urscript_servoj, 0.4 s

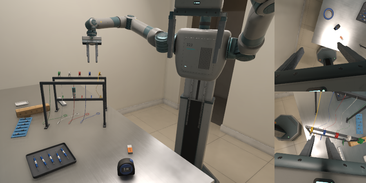R joints 64 126 -69 105 -54 72 -61, 265 -669 341, 34 26 -91, 62 -78 1, 42. L joints 124 7 -116 51 -51 97 -142, 706 81 514, 0 0 -100, 0 -100 0, 128. Torso joints 815. Base. Camera 1340 206 617, -84 -41 -34, -45 89 3
servoj([1.1122, 2.1989, -1.2009, 1.8397, -0.9399, 1.2596, -1.0656]) # right
rq_move(172) # right
servoj([2.1683, 0.1228, -2.0184, 0.8859, -0.8970, 1.6951, -2.4705]) # left
rq_move(0) # left
set_torso([0.815])
set_base([0.000, 0.000, 0.0000])

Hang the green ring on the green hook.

servoj([1.1125, 2.2127, -1.1933, 1.8606, -0.9397, 1.2592, -1.0565]) # right
servoj([2.1782, 0.1450, -2.0169, 0.9202, -0.8960, 1.6859, -2.4622]) # left
set_base([0.041, -0.070, 0.1731])
